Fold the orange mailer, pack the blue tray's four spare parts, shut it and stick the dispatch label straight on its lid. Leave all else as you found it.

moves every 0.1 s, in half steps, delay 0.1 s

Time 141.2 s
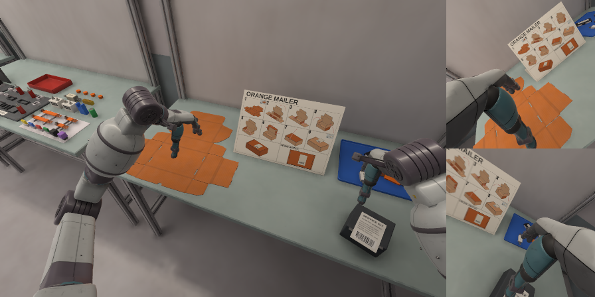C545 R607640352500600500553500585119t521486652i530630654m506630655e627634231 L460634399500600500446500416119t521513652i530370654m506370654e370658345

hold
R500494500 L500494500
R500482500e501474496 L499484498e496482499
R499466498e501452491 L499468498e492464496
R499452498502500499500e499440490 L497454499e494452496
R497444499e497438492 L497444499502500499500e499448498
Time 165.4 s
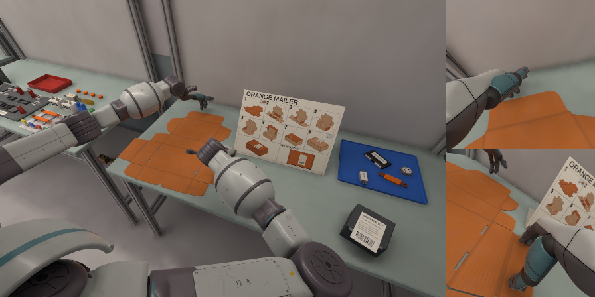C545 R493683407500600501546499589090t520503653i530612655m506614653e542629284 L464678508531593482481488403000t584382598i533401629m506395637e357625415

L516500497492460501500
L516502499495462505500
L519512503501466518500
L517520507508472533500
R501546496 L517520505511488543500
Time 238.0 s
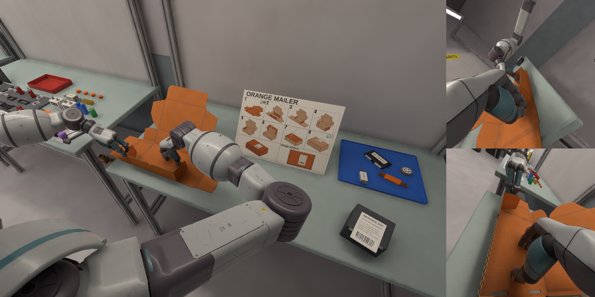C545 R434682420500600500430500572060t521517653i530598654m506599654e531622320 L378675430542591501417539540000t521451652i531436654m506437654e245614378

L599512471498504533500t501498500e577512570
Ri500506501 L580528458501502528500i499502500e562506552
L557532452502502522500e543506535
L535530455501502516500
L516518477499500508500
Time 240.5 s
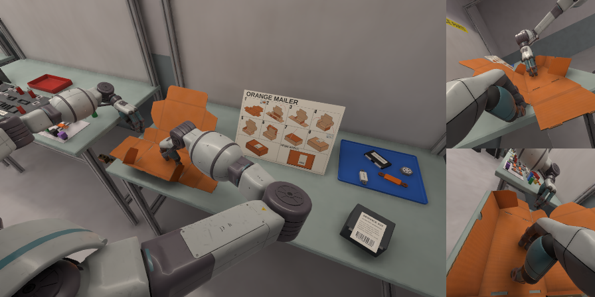C545 R434683420500600500430500572060t521518653i530598654m506598654e531622320 L381678478530590469415540533000t521450653i530436655m506436654e291624409

L553522523493506495500
L557518480494506489500i500502499
Rt501503501 L527512447498504488500
L488506429500500488500
L464496423503492479500e360526441
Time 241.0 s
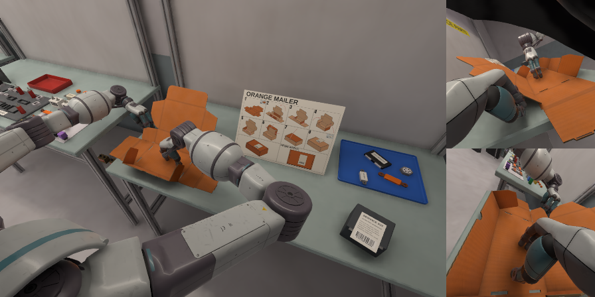C545 R434682420500600500430500571060t522518653i530598654m506599654e531622320 L391681475535586463419547535000t521450653i530436655m506436654e307628413

L466488421507482468500e347524425
Rm500500501 L485480423517472469500
Rt501503500 L509476423524466476500
Ri500507501 L544480424520470501500
L573490431513474526500e451454486
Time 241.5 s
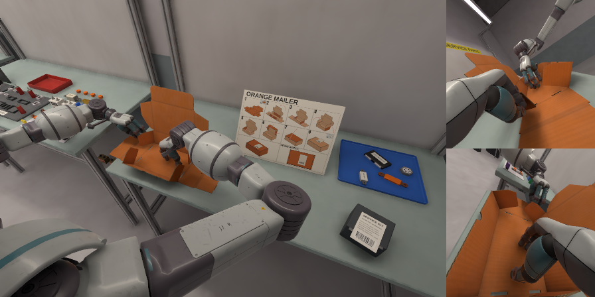C545 R434682420501600500430500572060t521518654i530598654m506598654e531622321 L389676455556581485423558527000t521450653i530436655m506436654e270632394

Rt501503499 L591504450507486541500e509446531
L588520471506498548500e555456558
L582528492505508544500e583472567
L570530506506512535500
L544522511506510523500
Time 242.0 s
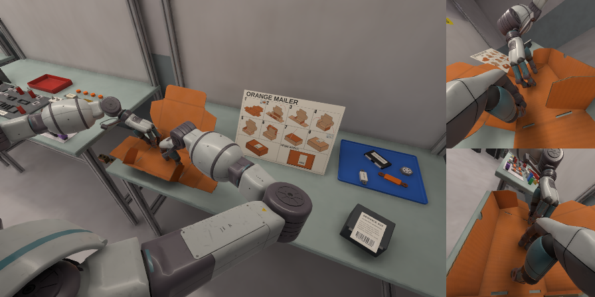C545 R434683420500600501430499571060t521518653i530598655m506598655e531622320 L409679445524597493407525526000t521450653i530435655m506437654e275622401

hold
hold
hold
Rt501503501
hold
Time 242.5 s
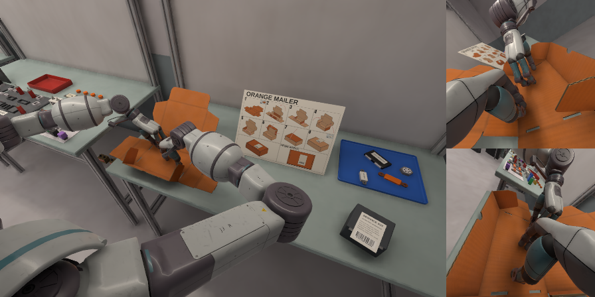C545 R434683420500600501430499571060t521518653i530598655m506598655e531622320 L412681446517599495406517530000t521450653i530435655m506437654e283621406

hold
L501506506t501503500i500497501m500495501
Rm501501500 L503510508t500516501i500484502m499483502
Lt501522501i500475500m500477501
L501506506498500498500t500522500i500480500m500470503
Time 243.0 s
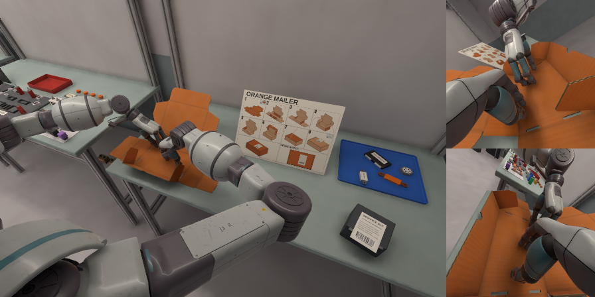C545 R434682420500600500430500572060t521518653i530598655m506598655e531622320 L412681446517599495406517530010t521460653i530426656m506432652e283621406

Ri501507501 L477482484493498485500i500486499m500475502
L448450456491494471500m500481501
L433416455491494473500e397476443
Rt500502500m499500501 L436396470495496485500m500501500e420454459
Rm499500500 L429418510497482492500m500505500e419446455
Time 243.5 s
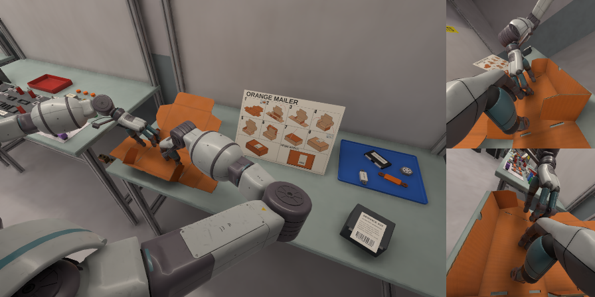C545 R434682420500600500430500572060t521518654i530598655m507599655e531622320 L403668439532594492409533525053t521477653i530407655m506401654e269620398

L404460545497460494500
L380498559496446490500
Ri500507500m500499500 L371514555500442488500
Rt500502500 L379530539502446486500m500501500
L390544523505450483500e422446410
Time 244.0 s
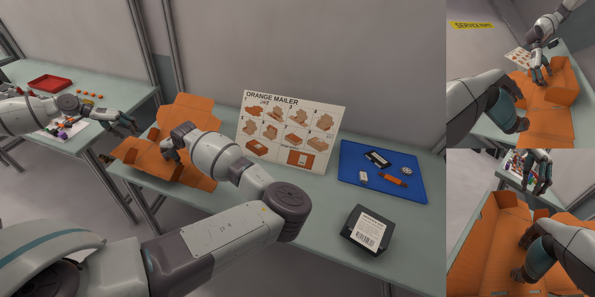C545 R434682420500600500430500572060t521518653i530598655m506598655e531622320 L376661449539592506409540489050t521477653i530407655m506406654e245608381

L411552511505460483500e443454429
L432550508504470487500
L452546506501480492500
L463546506501484494500
L477550506502490498500
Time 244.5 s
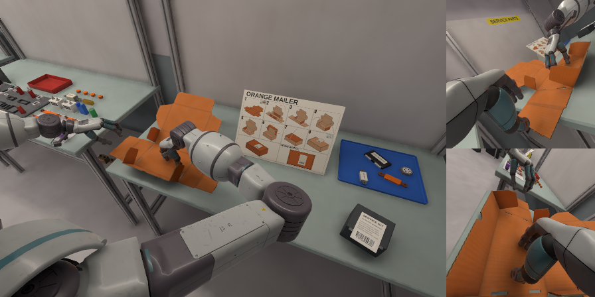C545 R434682420500600500430500572060t521518653i530598655m506599654e531622320 L357672451546586520421551465050t521477653i530407655m506407654e232599365

L492558503
L501560504500498500500
L503558504
L522538496e508544499
Rt500502500 L545508492500502500500e512532508
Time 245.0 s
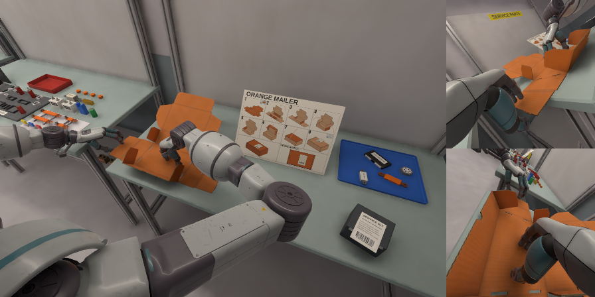C545 R434682420500600500430500572060t521518653i530598655m506598654e531622320 L355685452546586523423551462050t521477653i530407655m506407654e232605363

L551464489500514502500e508506513
L540422497501526504500e509490519
L543400493499536504500t504495500e515490526
L557396490497544507500t504493500e527506540
L573396486497550507500t503495500e542520556
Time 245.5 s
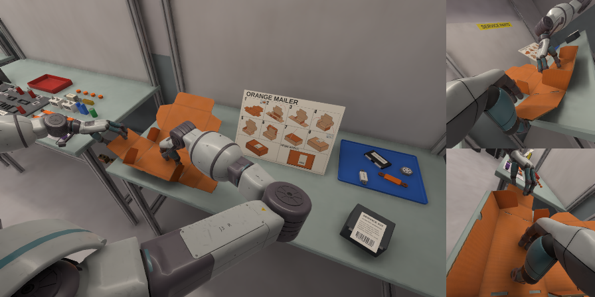C545 R434682420500600500430500572060t521517653i530598654m506598654e531622320 L366669448548587514416550479052t521480653i530407655m506407654e235608367

Rt501502500 L585406477497554507500t502496500e561536571
L598422471497554507500t501497500e581546583
L612440465497556507500e601550594
L621462461499552506500t500497500e612546594
Rt501503500 L624486456499544506500
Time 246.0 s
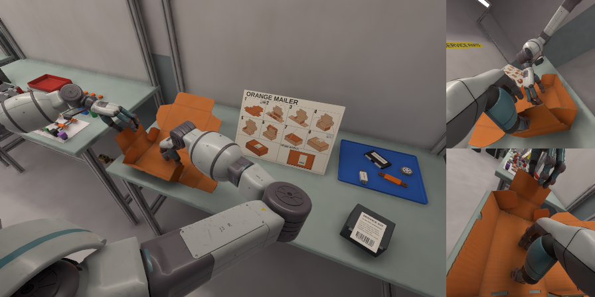C545 R434683420500600500430500572060t521517653i530598654m506598654e531622320 L390648439544589491413545521049t523477653i530407655m506407654e252617385

Ri501508500 L609500459499532504500t499498500
L580506470498522502500
Ri500508501 L546506484498512502500t499499500
L519506495t499499500
Rt500503501 Lt499499500
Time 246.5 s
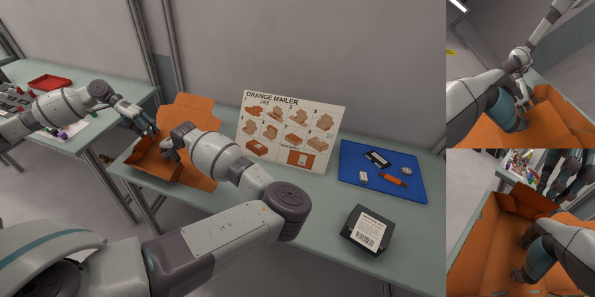C545 R434683420500600500430500571060t522518653i530598654m506598654e531622320 L411648430537591482418542539049t522477653i530407655m506407654e274625400

hold
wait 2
Rt501502500
Lt500499499
L501506506
hold
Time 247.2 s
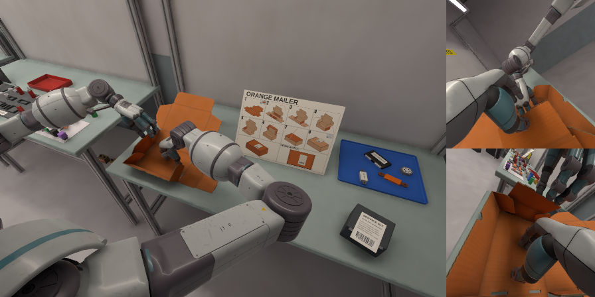C545 R434682420500600500430500571060t521518653i530598655m506598654e531622320 L411648429538591482418542539050t521477653i530407655m506407654e274625400

hold
hold
R501504504500500500500i501508500
hold
Rt501500500i501504500 Lt500500501
Rt500499500i500495500
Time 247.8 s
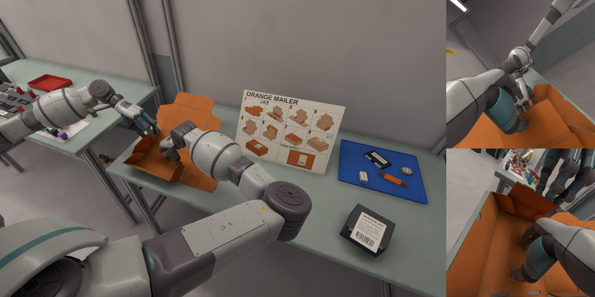C545 R434682421500600500430500571062t522519653i531606655m506598655e531622320 L411648430538591482418542539049t521476653i530407655m506407654e274625400

Rt499499500i499493500m500501500 Lt499501501
R500500500i499493500
Rt500498500i499495500
hold
Rt500499500i500500499 Lt500501500
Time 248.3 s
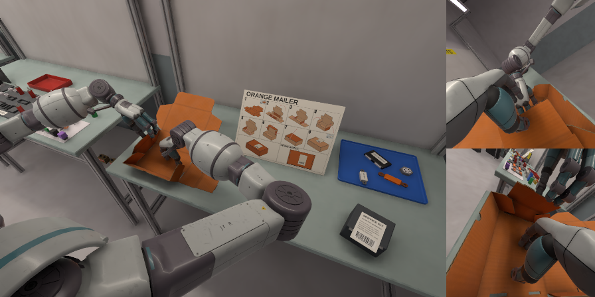C545 R434682421500600500430500571060t521518653i529597655m506599654e531622320 L411648430538591482418542539050t521477654i530407655m506407654e274625400

Rt500499500i500502500m500501500 L498502502t500499499i500503499m500501500
Rt500495500i500506500m500505500 L480498512i500506499m500504500
Rt500492500i500509500m500508500 L455494522i500505500m500508500
Rt500490500i500510500m500510500 L440492529t500501500i500504500m500506500
Rt500489500i500510500m500510500 L438490529i500504500m500505500
Rt500489500i500510500m500510500 L440486529500498502500i500504500m500504500e469478487
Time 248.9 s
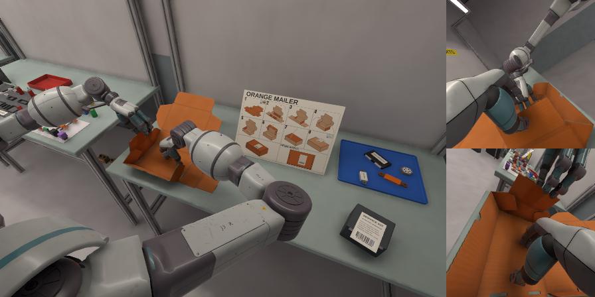C545 R434682420500600500430500571077t521510653i530607655m506607655e531622320 L403647434538591482418542539043t521476653i530413654m506414654e270624398

R502498500t500489500i500511500m500511500 L444478530501494504500i500504500e470470489
R501480496498500498500t500489500i500511500m500511500 L454460526504488510500t501491499i500503499e470462491
R503454493498502500500t500490499i500509500m500511500 L470448517507482515500t502479496i500510497m500505498e473454495
R511414496495516517500t501491498i500506500m500510500 L519478491509472529500t503469493i500516495m500509497
R524388500490532536500i500505499m500506500 L571532462511464539500t503471492i500518495m500510497
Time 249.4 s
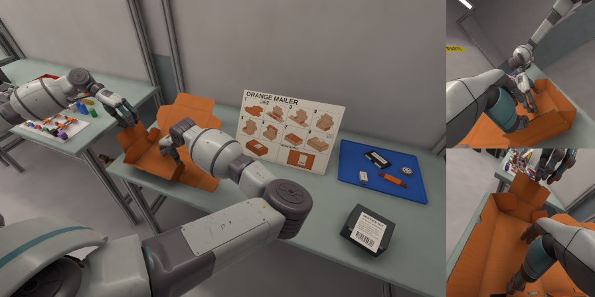C545 R434678420500600499430500572113t521492653i530625655m506624655e532620320 L390639441534593487413536533028t522468652i530421653m506419654e262616395

R535396502488542551500e534488439 L588586457511468539500t499512504i500491503m499495502
R539424505489544557500t500499500 L578620468507478531500t498517506i500486505m500492503
R538452510490544559500 L559644480504486526500t498516505
R534474510490544561500 L550648483504490522500i500496501e552544519
R534488508490544561500 L532632486504494513500e538540510
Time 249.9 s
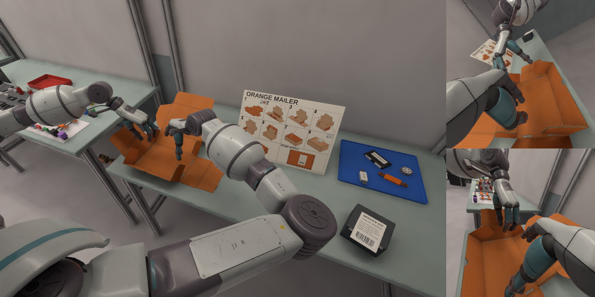C545 R441655420459591498462485591119t522486652i530630653m506630655e539619305 L406661434505600498401506513025t522464653i530419655m506418654e273618402

R538494506492544560500 L515608491e518536497
R535496504492544560500 L503580495
R533500504492542560500 L500554498
R529506505494542560500 L498540500
R530514511494542558500 L498540500
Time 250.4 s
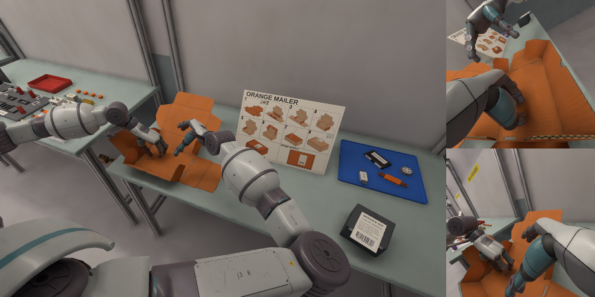C545 R448650423421559516508485598119t522486652i530630653m506630655e542628287 L410682432500600500401500510028t521467653i530419654m506418654e278625402

R523528516493536552500e482560456
R518544519494532546500e468582465 Li500498501
R513548518496526535500e458590471
R508534513497516521500e468564479 Li500497501m499500500
Re484530491 Lt500498500
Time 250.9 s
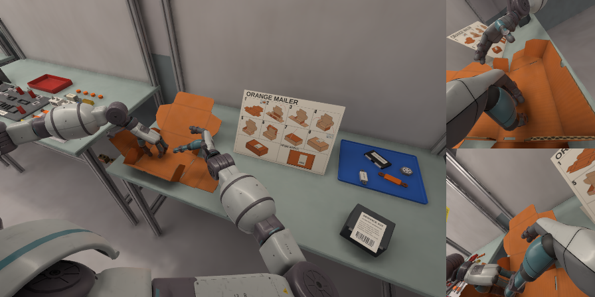C545 R453655426411524539541500591119t522486652i530630653m506630655e536644277 L411682432500600500401500510028t521467653i530419654m506418654e278625403

hold
Li500496501
hold
Lm501499500
R501504508 Lt500498500i500496502
R502506512 Li500495502
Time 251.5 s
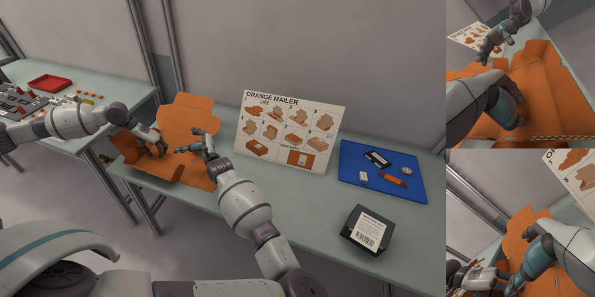C545 R453656427412521542543502590119t522486652i530630653m506630655e534648276 L411682432500600500401499510028t521467653i530419654m506418654e278625403

Lt501497500
hold
L498542500500500502500m499501500
Li500494501
R503506504
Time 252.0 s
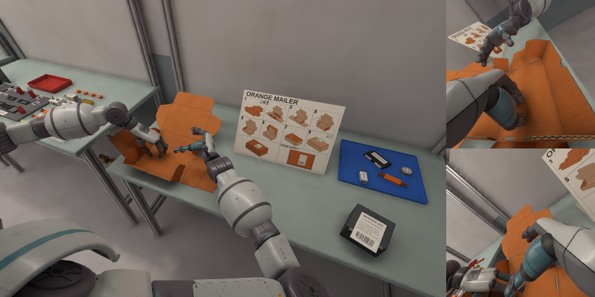C545 R453657427412521542543502590119t522486652i530630653m506630655e534648277 L411682432500600500400500510028t521467653i530419654m506418654e278625403

R505522503498498502500 Lt501496500i500493502
R506538501499498506500
R506540499495500509500
R499530494493500507500 L498542500
R491512483497500505500 Li500493502
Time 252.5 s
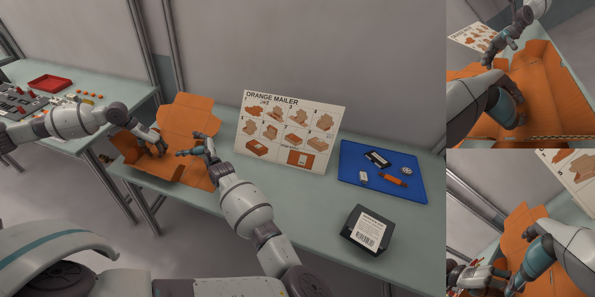C545 R454662426411518541543505590119t522486652i530630653m506630655e535646276 L410682432500600500401500510028t521467654i530419655m505418654e278625403

R485496472502500500500
R482492465504500497500 Li500492501
R481494463506500497500
R481498463
R481502463502500500500 Li500493502
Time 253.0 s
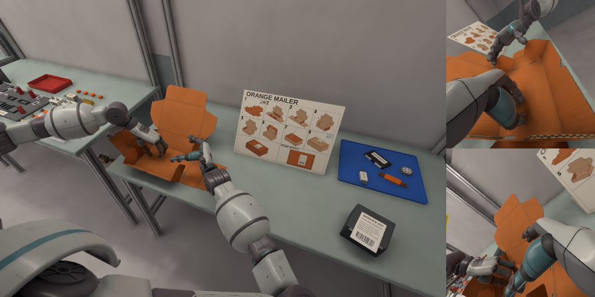C545 R449661417411518542543502590119t522486652i530630653m506631655e532652268 L410682432499600500401499510027t521466653i530418654m505418654e278625403

R480506467502500500500
R483510472504498499500m500499500
R486516480508498499500 Lt501497499
R491518485511500496500 Li500492502
R495518493511500496500
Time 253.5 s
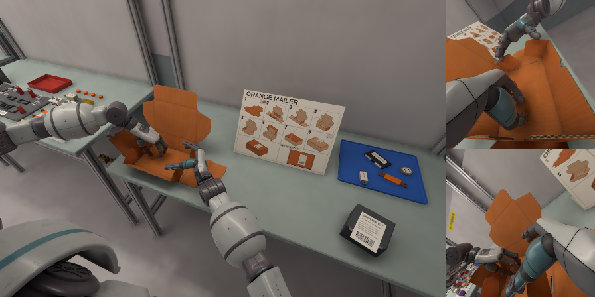C545 R445662409411518542542497591119t522486652i530630653m506631654e529657259 L410682432500600500401500510028t521466653i530418654m505418654e278625403

R500514500510500496500m499499500
R503512506506500497500
hold
Li500491502
Rt499500500
Lt501497500
Rt499501500i500496501m499498500
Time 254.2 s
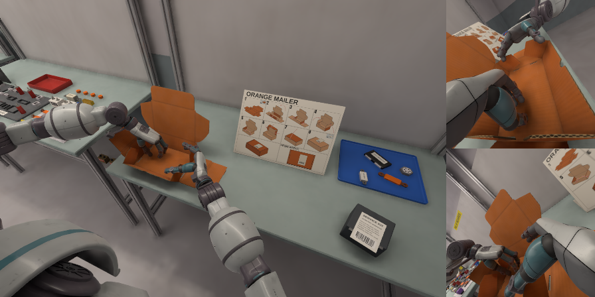C545 R445664408412518543542489590119t522486652i530630653m506630654e527660257 L410682432500600500401500510028t521467653i530418654m505418654e278625402

R501506504500500500500t499505501i500492501m500495500
R499508504502500500500t499508501i500490501m500492500 Li500490502
R499508506t499509501i500490500m500490500
R502508510t499510500i500490500m500489500 L498536500
Rt498510500i500490500m499489500 L500502500
R502506510t498511500i500490500m499489500 L500460500
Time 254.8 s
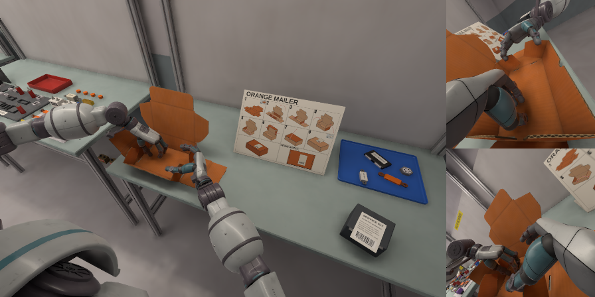C545 R444664408412517544542488590099t524497653i530614655m506619654e527660257 L410682432500600500401500510027t521466653i530418654m505418654e278625402

R501504508t497511500i500490500m499489500 L498410498499504496500t500500501e485462505
R501504506t497511500i500490500m499489500 L487376496498510488500t499502500i500506499
R501506504502500500500t497510500i500490500m499489500 L475378498497514484500i500508498
R501506506t498510500i500495500m500489500 L465394508495514481500i500507499
R501506508t498509500i500495500m500495500 L440410527492518475500t500501500
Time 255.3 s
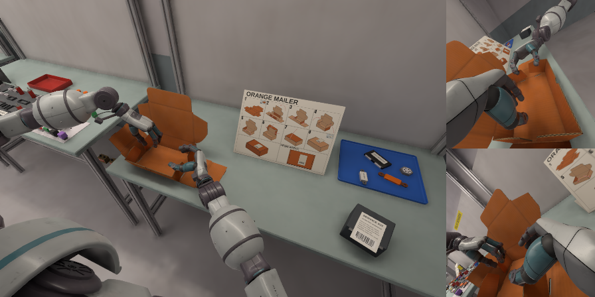C545 R445664409412517544542488590065t523514654i529598655m506601654e527660258 L408660432506600499401506516029t521465653i530415655m505418654e274618402

R501506508t498502500i500496500m500495500 L416420543491522469500
Rt498502500 L401426551488524466500e445488463
R501504506502500500500t499502499i500497499m499499500 L398434554488524466500
R501506506t500517497i500489498m500496499 L400474554486518466500
R501506508502500500500t501527494i500483496m500492498 L401522551484514466500
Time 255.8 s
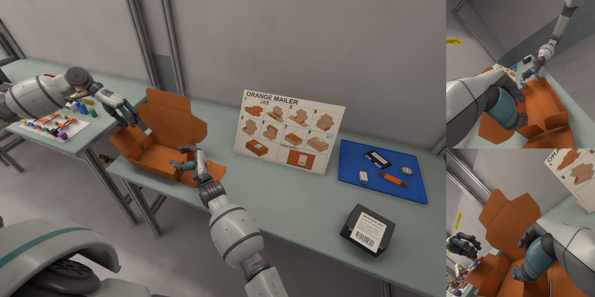C545 R445665411412518544542487590050t522522654i529592654m506593654e527659260 L388639441532594489411533532028t521466653i530417655m505418654e261614394

R501506506502500500500t501521496i500488498m500492499 L401552551484510466500e481532473
R501504506502500500500t500507499i500498500m499497500 L401558551484510468500e493534481
R501506506504500499500t499493502i500507502m499501501 L418572542490506477500e502534489
R501506506504500499500t498489503i500508502m500503501 L442588528494504489500e509534494
R501506506504500499500t498489503i500507502m500504501 L476590512e514532498
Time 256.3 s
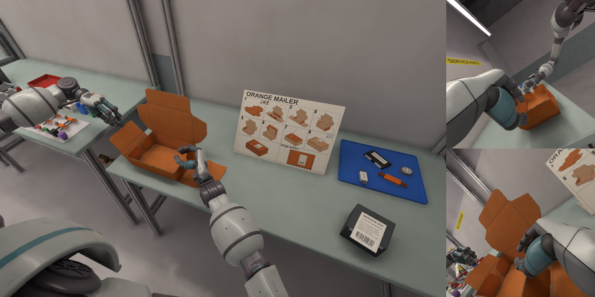C545 R445665412412517544542484589020t523543650i529580653m506585653e527660261 L365648453555580475428560533028t521466653i530417655m505418654e256622388

R503508506506500499500t498490502i500505501 L506582499e516530499
R503510506506500497500t498492501i500504500m499503500 L536550484e512522500
R501510506506500497500t498493500 L551510477e506510501
R501512504508500497500i500502500 L558482472e505502505
R501512504508500499500t497494500 L558474474e505500505
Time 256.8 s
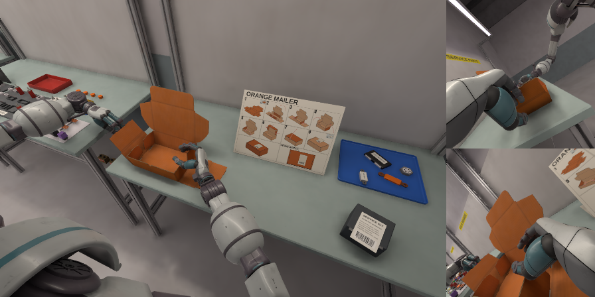C545 R446665414413518545541478588037t525532653i529589654m506590654e527659262 L367663452556579474429562533028t521466653i530417655m505418654e259628387

R501512504m500501501 L560478473e509502507
L560484473e511504506
Ri500501500 L560490473e514508508
Rt497497501 L556496474m501499500e514510508
L538498483
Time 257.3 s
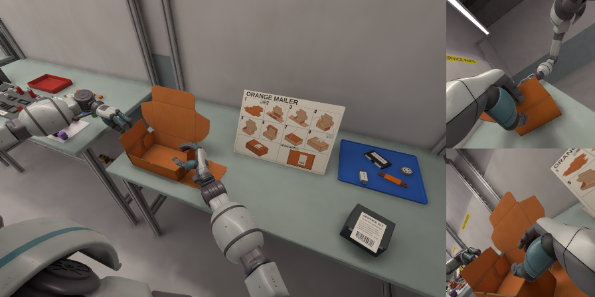C545 R446666414413517546541474588042t525529653i529590654m507591655e527659263 L383658445555579474428561534028t521466653i530417655m505418654e262629389

L515500493
Rt497498500
hold
L500502502
hold
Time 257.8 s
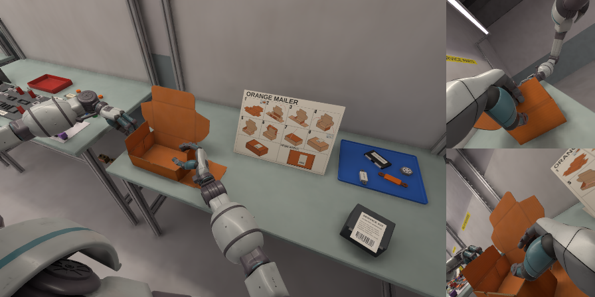C545 R446666414413517546541474588043t524527653i530591654m507591655e527660263 L387658443556579474429561533028t521466653i530417655m506418654e263630390

L500500500
Lm499499501
L500500500
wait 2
R500510498498500502500t497505499i500491500m499493499
R500510498494500503500t498515497i500484498m499490498
R500512498493500505500t500526493i500479495m499487497
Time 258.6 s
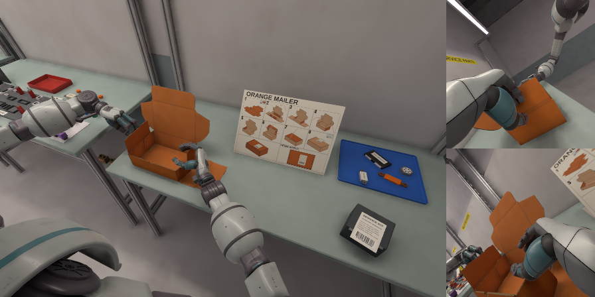C545 R446666414413517545541475588040t524529653i529588654m507590655e527659263 L387657442556579474429562533028t521466653i530417655m505417655e263630390

R500512498493500505500t501530490i500480494m500489497 Lm500500499
R500512498491500506500i500486496m500492498
R502510500491500506500t501512496i500491498m500494499
R502510500493500505500t501511497i500490497m499496500
R500510500492500503500t501509498i499492498m499498501
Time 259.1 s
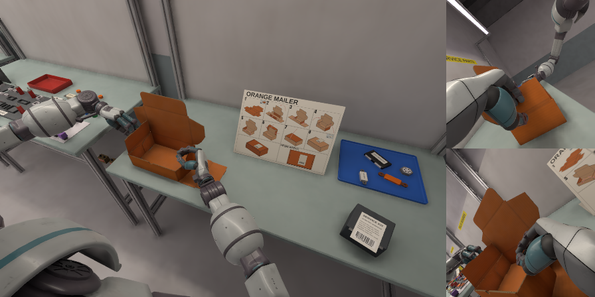C545 R445667413412517544541481589000t524554647i530568651m507572650e527659262 L387657442556579474429561533028t521466653i530417655m505418654e263630390

R500510500492500503500t500505499i499495499m499499501
R500512500t499499501i500499500m499501501 Lm501499501
R500512500494500503500t499495502i500501500m499502501
Rt499493503i500503501m499503502
Rt499492502i500504501
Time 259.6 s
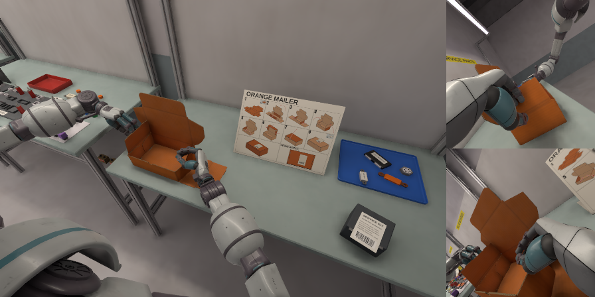C545 R445667413412518544541484590000t523553649i530570652m507573652e527659262 L387657442556579474429562533028t521466653i530417655m506418655e263630390

Rt499492502i500504501m499502501
Rt498493502i500503501
Rt498494502i500502501m499502501
Ri500502500 Lm499500500
R500514502498500502500t499496500
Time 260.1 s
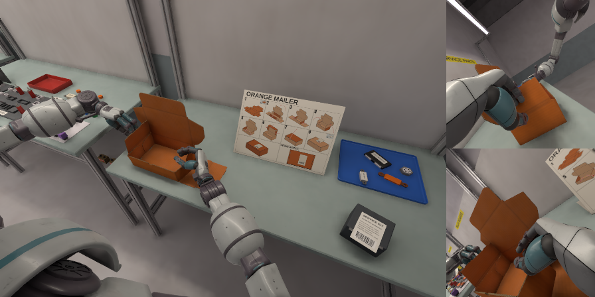C545 R445667413412518544541484590012t523543653i529575654m507575654e528659262 L387657442556579474429562533028t521466653i530417655m506417655e263630390

R498516502502500500500t499497500i500501500m499502500
R498516500504502497500 L521508494
R500518500504502497500i500501501 L552520483500500502500
L563530477507500515500
R500516502500500502500 L552532481516500534500e519474527
